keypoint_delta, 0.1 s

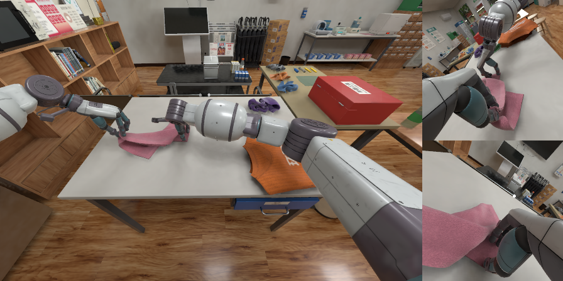R -148 532 566, 0 100 0, 0 0 100, 37, tips 21 29 153, 30 86 154, 6 87 154. L -404 427 464, 7 100 3, -90 8 -42, 1, tips 20 -44 154, 29 -65 156, 6 -66 153. Base. Head 0 46. Camera 1356, 0 72 70, 100 0 0

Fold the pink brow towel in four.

R500504500500500496500500505t500501500i500500500m500500500 L500500500504500502496500498t505469488i500523490m500506497 B500500500
